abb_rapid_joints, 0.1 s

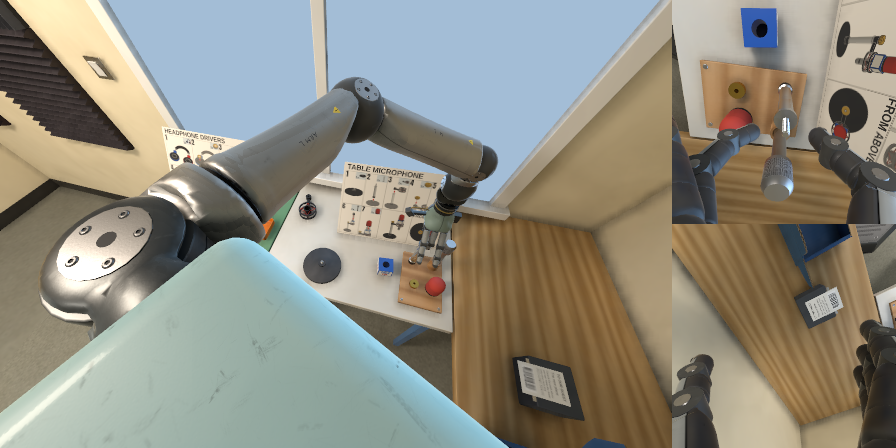R joints -3 129 -6 105 -69 35 21, 407 -536 473, 0 0 -100, 0 100 0, 126, tips 0 -75 145, 23 74 147, 0 74 147, -23 74 147. L joints 92 7 -117 70 -66 11 0, 592 52 199, -1 0 -100, 90 44 -1, 44, tips 0 32 145, 23 -99 133, 0 -30 147, -23 -101 131. Torso joints 884. Base. Head 38 55. Camera 112 43 819, 45 36 -82, 62 -78 0
T_ROB_R: MoveAbsJ [-2.9,129.1,-5.6,105.0,-69.4,35.1,20.6], vmax, fine, tool0;
T_ROB_R: g_MoveTo 126.1;
T_ROB_R: Set_thumb [0.0,-75.3,145.1];
T_ROB_R: Set_index [23.0,73.6,146.7];
T_ROB_R: Set_middle [0.0,73.6,146.7];
T_ROB_R: Set_ring [-23.0,73.6,146.7];
T_ROB_L: MoveAbsJ [92.1,7.4,-116.7,69.6,-66.1,11.1,0.1], vmax, fine, tool0;
T_ROB_L: g_MoveTo 43.6;
T_ROB_L: Set_thumb [0.0,31.7,144.8];
T_ROB_L: Set_index [23.0,-98.6,132.7];
T_ROB_L: Set_middle [0.0,-29.5,146.6];
T_ROB_L: Set_ring [-23.0,-100.6,131.0];
Set_torso [883.7];
Set_base [0.0,0.0,0.0];
Set_head [38.3,54.9];

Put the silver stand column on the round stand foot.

T_ROB_L: MoveAbsJ [89.5,5.5,-117.8,65.4,-64.3,10.8,-1.4], vmax, fine, tool0;
T_ROB_L: g_MoveTo 34.1;
T_ROB_L: Set_thumb [0.0,27.0,144.8];
T_ROB_L: Set_index [23.0,-102.1,129.4];
T_ROB_L: Set_middle [0.0,-24.7,146.6];
T_ROB_L: Set_ring [-23.0,-103.3,128.4];
Set_base [0.0,0.1,0.0];
Set_head [38.1,54.9];
